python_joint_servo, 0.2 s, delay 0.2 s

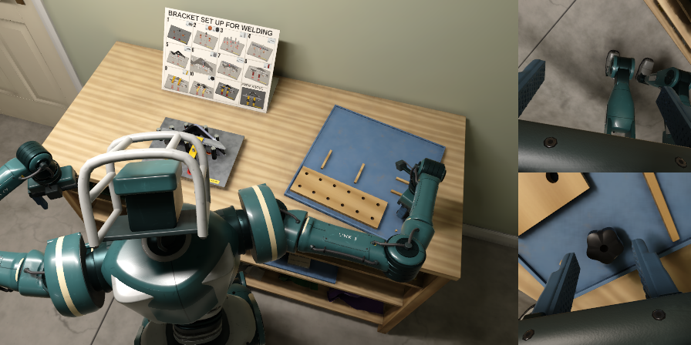R joints 85 129 -96 88 -86 80 -68, 83 -694 59, 0 0 -100, 46 -89 0, 53. L joints 102 70 -90 127 -80 96 -122, 347 269 156, 0 0 -100, 0 -100 0, 110. Torso joints 377. Base. Camera -363 -70 1200, 52 -17 -84, -29 -96 1
right.servo_j([1.477, 2.244, -1.669, 1.536, -1.506, 1.399, -1.193])
right.gripper.move(0.053)
left.servo_j([1.779, 1.215, -1.573, 2.225, -1.395, 1.680, -2.122])
left.gripper.move(0.110)
torso.move(0.377)
base.move(0.000, 0.000, 0.000)

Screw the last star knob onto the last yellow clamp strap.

right.servo_j([1.490, 2.231, -1.742, 1.524, -1.510, 1.336, -1.194])
